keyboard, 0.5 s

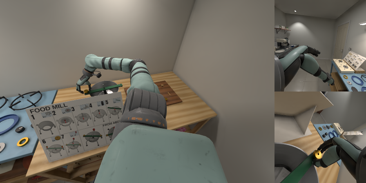R -331 463 483, 0 100 0, -82 0 -57, 32, tips 13 17 105, 17 62 105, 3 62 105. L -420 45 -263, -60 54 58, 78 27 56, 81, tips 13 10 103, 18 -89 104, 3 -89 105. Base. Head -80 43. Camera 630, 2 69 72, 100 -3 0

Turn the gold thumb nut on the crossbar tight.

R> d2 s2 q38 L> a2
